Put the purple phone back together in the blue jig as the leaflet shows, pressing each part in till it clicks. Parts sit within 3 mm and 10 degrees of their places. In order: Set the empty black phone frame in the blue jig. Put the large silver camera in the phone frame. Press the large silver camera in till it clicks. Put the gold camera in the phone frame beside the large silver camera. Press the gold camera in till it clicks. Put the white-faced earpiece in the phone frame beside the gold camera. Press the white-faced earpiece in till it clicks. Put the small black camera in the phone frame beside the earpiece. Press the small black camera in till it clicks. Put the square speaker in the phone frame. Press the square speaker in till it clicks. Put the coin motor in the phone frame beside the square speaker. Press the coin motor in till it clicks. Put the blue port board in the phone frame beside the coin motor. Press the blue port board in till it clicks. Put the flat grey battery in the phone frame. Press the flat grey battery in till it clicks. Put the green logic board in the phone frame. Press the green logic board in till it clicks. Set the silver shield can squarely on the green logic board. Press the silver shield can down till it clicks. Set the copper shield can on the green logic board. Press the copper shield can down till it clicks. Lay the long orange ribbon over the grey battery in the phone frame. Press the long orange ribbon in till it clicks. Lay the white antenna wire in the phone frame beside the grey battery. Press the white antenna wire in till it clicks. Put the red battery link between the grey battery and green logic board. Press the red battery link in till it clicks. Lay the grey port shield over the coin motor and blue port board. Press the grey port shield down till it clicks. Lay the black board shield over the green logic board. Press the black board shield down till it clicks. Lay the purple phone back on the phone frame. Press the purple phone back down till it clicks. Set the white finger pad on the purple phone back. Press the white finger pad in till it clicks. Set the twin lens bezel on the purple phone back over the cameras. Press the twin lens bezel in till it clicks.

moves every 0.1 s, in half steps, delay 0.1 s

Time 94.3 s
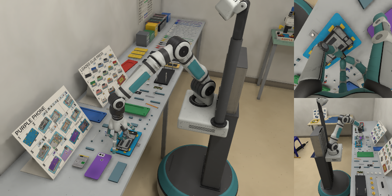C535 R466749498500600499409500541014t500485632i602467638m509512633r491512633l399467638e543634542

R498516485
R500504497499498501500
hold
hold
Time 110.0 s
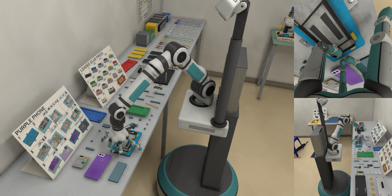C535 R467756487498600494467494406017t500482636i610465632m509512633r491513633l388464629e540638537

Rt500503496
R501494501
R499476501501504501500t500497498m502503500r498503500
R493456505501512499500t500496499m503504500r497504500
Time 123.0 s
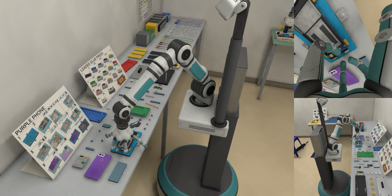C535 R473753486499600498467498406028t500478633i613463629m513518633r487518633l387463629e544635537

R498526490
R501526496496500502500
R503526500
R501522501
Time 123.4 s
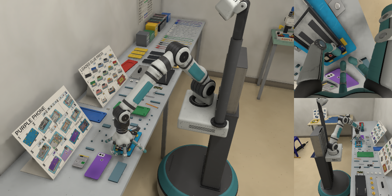C535 R473759484498600494467494406027t500479631i613463629m513518633r487518633l387463629e542637536

R501526501500500500500
R501524499t500497505
R500516497
R500494497t500495509
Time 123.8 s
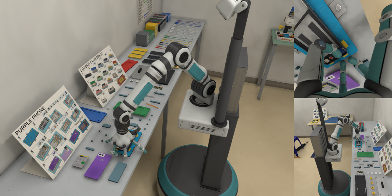C535 R473760484498600495467495406026t500481627i613463629m513518633r487518633l387463629e541638535

R500474497t500495510
R503474500t500495508
R503484503t500498502
Rt500502497
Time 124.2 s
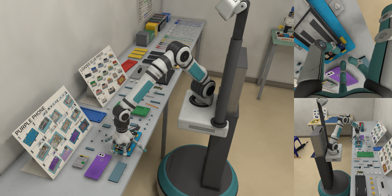C535 R473756483498600494467494406030t500475637i613463629m513518633r487518633l387463629e543637536

hold
R501496501t500502497
R501492501t500497499m502503500r497503500
R501486501t500493499m504506500r495506499
R501482501t500490500m506508500r494508500
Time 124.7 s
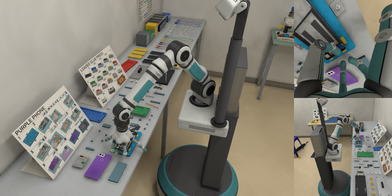C535 R473756484498600494467494406029t500477633i613463629m513518633r487518633l387463629e543636536

R501478501503500500500t500489505m507509505r493509505
R501476501504500498500t500490508m507510509r493510509
R503474500504500498500t500489511m506508510r494508510
R503476500504500498500m505506508r495507508
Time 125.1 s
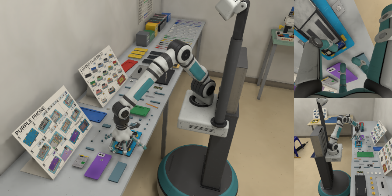C535 R472752484498600496467495406054t500465637i613463629m520528637r480528637l387463629e544635537

R503476500
R501478501503500500500
R501482501504500498500
R501486501
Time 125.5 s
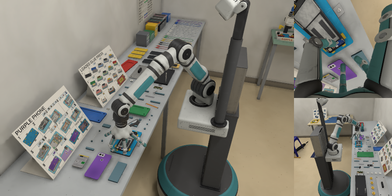C535 R473747484499600498467498406069t500457645i613463629m525534645r475535645l387463629e546634537

R501488501
R501490501
hold
hold
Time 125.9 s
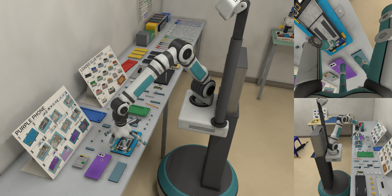C535 R473745484500600500467500406070t500457645i613463629m525534645r475535645l387463629e546634537

hold
B500503500
B499511500
B497524500
B496535500
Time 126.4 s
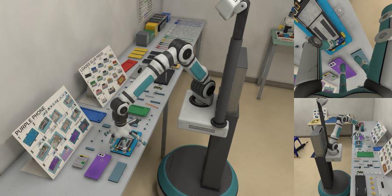C535 R472744482500600499467499406070t500457645i613463629m525534645r475535645l387463629e545634535

R503500497503500500500 B496543500
B495548500
R501498501500500500500 B495549499
B495546499
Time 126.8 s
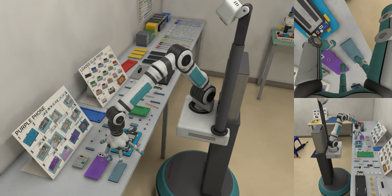C535 R469745464500600500467500406070t500457645i613463629m525534645r475535645l387463629e542635517

B496540500
B497531500
B498520500
hold
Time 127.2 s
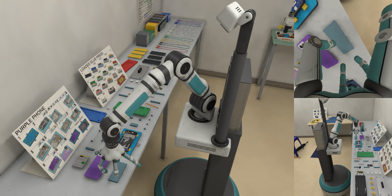C535 R465745447500600500467500406070t500457645i613463629m525534645r475535645l387463629e539634500

hold
hold
hold
hold
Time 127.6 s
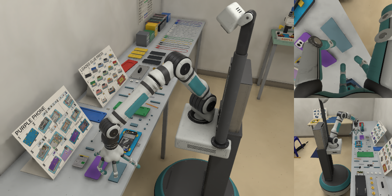C535 R465744446500600500467500406070t500457645i613463629m525534645r475535645l387463629e538634499

hold
hold
hold
R495482506500508500500
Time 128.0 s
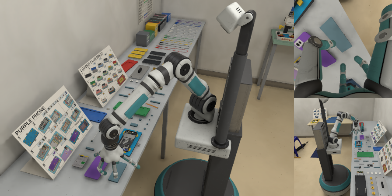C535 R465745445500600500467500406070t500457645i613463629m525534645r475535645l387463629e538634498

R485470513500518500500
R467472524500534500500
R449482535500552500500
R433492547500570500500
